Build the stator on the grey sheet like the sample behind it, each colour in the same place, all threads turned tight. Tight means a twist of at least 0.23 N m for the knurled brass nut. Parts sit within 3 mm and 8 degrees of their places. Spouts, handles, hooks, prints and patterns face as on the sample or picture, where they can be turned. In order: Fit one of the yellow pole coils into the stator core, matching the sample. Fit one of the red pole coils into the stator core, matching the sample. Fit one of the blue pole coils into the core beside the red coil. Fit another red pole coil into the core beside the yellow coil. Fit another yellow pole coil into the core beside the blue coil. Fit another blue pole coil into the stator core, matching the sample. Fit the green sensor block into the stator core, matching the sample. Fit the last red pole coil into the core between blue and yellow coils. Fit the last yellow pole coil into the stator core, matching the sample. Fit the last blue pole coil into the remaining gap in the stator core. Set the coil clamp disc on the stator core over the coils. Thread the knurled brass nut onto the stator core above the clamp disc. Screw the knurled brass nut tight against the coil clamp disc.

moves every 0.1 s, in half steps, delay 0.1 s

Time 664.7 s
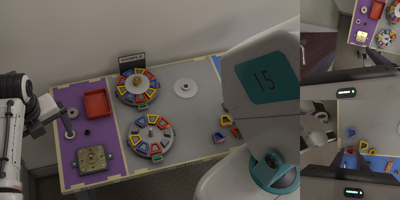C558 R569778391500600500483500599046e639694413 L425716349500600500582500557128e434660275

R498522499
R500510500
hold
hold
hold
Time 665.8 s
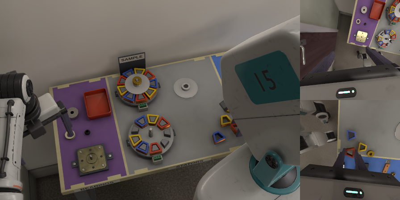C558 R565773391499600500478500598034e637694414 L426716349500600500582500557128e434660275

R392450501498460499500e380468533
R377470500500456500500e370484523
R373486500500456503500e373496510
R373496500500456503500
R372500501500454503500
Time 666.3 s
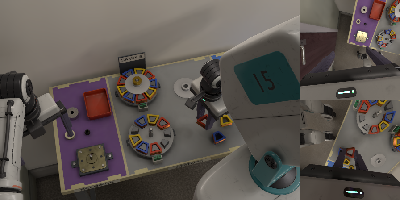C558 R534763392501600499443501582034e606688421 L425716349500600500582500557128e434660275

R370502503500454503500
R370502503500454503500
R372502501502454504500
R373502502502454504500
R386502505502460501500
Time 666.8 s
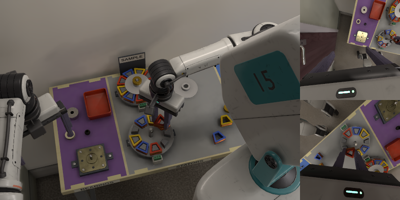C558 R498763392501600499413501550034e573689413 L425716349500600500582500557128e434660275

R405506504502466501500
R438518503502478504500
R469530504502490504500
R490534507502496501500
R498530503
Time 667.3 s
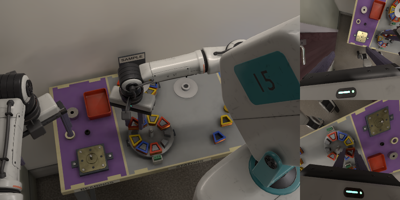C558 R480767392500600500404500529034e554692401 L425716349500600500582500557128e434660275

R502520501
R500510503
R500504503
hold
hold
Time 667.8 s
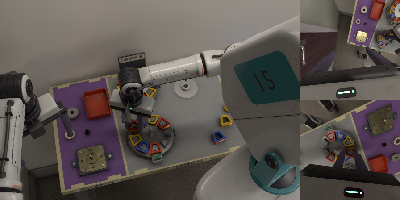C558 R480771392500600500404500529034e554695400 L425716349500600500582500557128e434660275

hold
R500506500
R501512498
R501518498
R501520498
R501522498
